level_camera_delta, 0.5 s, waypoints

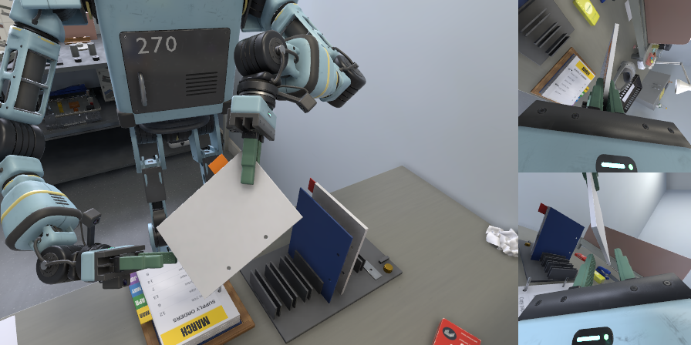R -135 471 356, 94 -30 -14, -31 -65 -69, 36. L 6 333 423, -5 74 -67, -31 -65 -70, 7. Base. Camera 1385, 4 61 80, 100 -7 0

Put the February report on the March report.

R552483492500500501500 L499499500500500500493 B500500500
